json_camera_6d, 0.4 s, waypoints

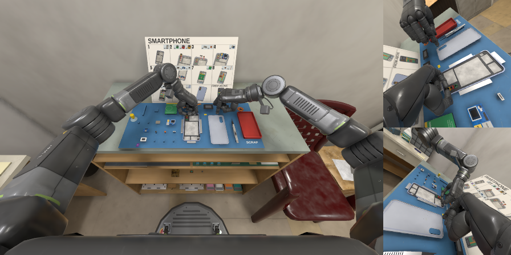R 118 -69 593, -33 50 80, -91 -40 -12, 0, tips 21 45 80, 17 48 125, 6 44 75, -10 40 66, -23 39 60. L -21 -58 651, -13 70 71, -99 -2 -16, 0, tips 18 -35 106, 19 -54 107, 6 -45 65, -10 -41 59, -22 -41 53. Base. Head 0 50. Camera 495, 0 -61 -79
{"right": {"position": [0.118, -0.069, 0.593], "rotation": [-0.255, 0.768, -0.587, -0.909, -0.397, -0.125], "gripper": 0.000, "thumb": [0.021, 0.045, 0.080], "index": [0.017, 0.048, 0.125], "middle": [0.006, 0.044, 0.075], "ring": [-0.010, 0.040, 0.066], "little": [-0.023, 0.039, 0.060]}, "left": {"position": [-0.021, -0.058, 0.651], "rotation": [0.101, 0.719, -0.688, -0.986, -0.018, -0.164], "gripper": 0.000, "thumb": [0.018, -0.035, 0.106], "index": [0.019, -0.054, 0.107], "middle": [0.006, -0.045, 0.065], "ring": [-0.010, -0.041, 0.059], "little": [-0.022, -0.041, 0.053]}, "base": [0.000, 0.000, 0.000], "head": [-0.002, 0.874]}

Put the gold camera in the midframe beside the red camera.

{"right": {"position": [0.118, -0.070, 0.593], "rotation": [-0.255, 0.769, -0.587, -0.909, -0.397, -0.124], "gripper": 0.000, "thumb": [0.021, 0.045, 0.080], "index": [0.018, 0.048, 0.125], "middle": [0.006, 0.043, 0.075], "ring": [-0.010, 0.040, 0.066], "little": [-0.022, 0.038, 0.060]}, "left": {"position": [-0.019, -0.057, 0.654], "rotation": [0.100, 0.719, -0.687, -0.986, -0.019, -0.164], "gripper": 0.000, "thumb": [0.018, -0.039, 0.104], "index": [0.020, -0.051, 0.106], "middle": [0.006, -0.045, 0.065], "ring": [-0.010, -0.041, 0.059], "little": [-0.021, -0.041, 0.053]}, "base": [0.000, 0.000, 0.000], "head": [-0.004, 0.872]}
